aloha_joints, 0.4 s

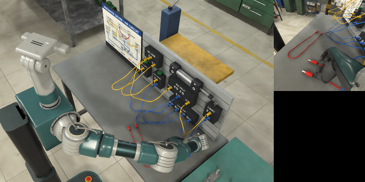R joints 75 45 -116 53 -33 76 93, 485 -274 16, -43 4 -90, 11 99 0, 10, tips 17 29 106, 18 65 108, 7 43 74, -10 40 66, -22 39 59. Torso joints 718. Base. Camera -71 -716 1277, 41 53 -74, 79 -61 0
[1.317, 0.789, -2.018, 0.932, -0.577, 1.328, 1.615, 0.11, 0.017, 0.029, 0.106, 0.018, 0.065, 0.108, 0.007, 0.043, 0.074, -0.010, 0.040, 0.066, -0.022, 0.039, 0.059, 0.718, 0.000, 0.000, 0.000]

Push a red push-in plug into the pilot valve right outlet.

[1.319, 0.797, -2.020, 0.955, -0.581, 1.313, 1.622, 0.11, 0.017, 0.029, 0.106, 0.017, 0.065, 0.108, 0.007, 0.044, 0.073, -0.010, 0.040, 0.065, -0.021, 0.040, 0.059, 0.718, 0.000, 0.000, 0.000]
